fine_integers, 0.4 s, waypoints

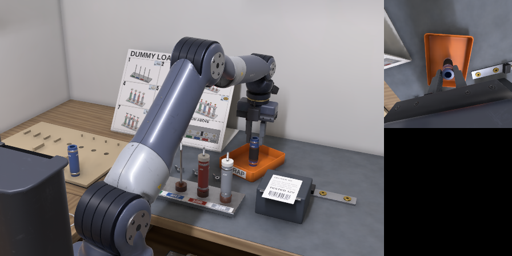R 662 -101 89, 0 0 -100, 0 -100 0, 27. Camera -504 -400 652, 84 36 -41, 40 -92 1
66155,-10105,8881,31397,76,-2,2750

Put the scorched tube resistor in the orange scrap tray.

66193,-10114,8685,31417,79,-48,4450
